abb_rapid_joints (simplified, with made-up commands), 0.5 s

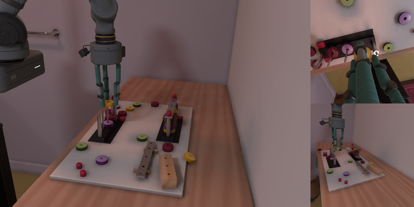R joints 29 -64 22 132 -7 29 -3, 425 82 152, 1 1 -100, 50 -87 0, 37. Torso joints 893. Base. Camera 722 -754 504, -15 91 -38, 98 17 3
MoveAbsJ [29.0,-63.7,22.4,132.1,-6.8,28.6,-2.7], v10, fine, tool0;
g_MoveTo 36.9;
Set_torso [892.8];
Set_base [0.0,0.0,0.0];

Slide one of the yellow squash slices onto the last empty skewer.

MoveAbsJ [29.3,-64.4,21.5,133.7,-6.7,28.3,-2.3], v20, fine, tool0;
g_MoveTo 31.4;
Set_base [0.0,0.1,0.0];
